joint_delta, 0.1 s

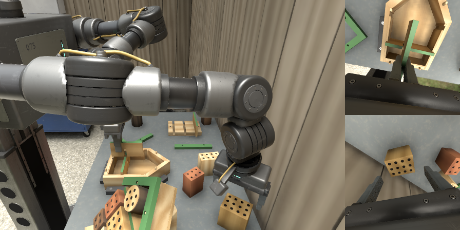R joints 94 13 -109 38 -70 23 56, 714 -225 967, 11 20 -97, -90 45 -1, 95. L joints 101 -13 -105 109 -71 5 40, 349 -65 953, 0 1 -100, 15 -99 0, 7. Torso joints 767. Base. Camera 590 -610 1392, -10 87 -48, 99 12 1

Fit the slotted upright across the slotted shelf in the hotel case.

R500499499498500501499500 L470494473485509470488493 B500500500
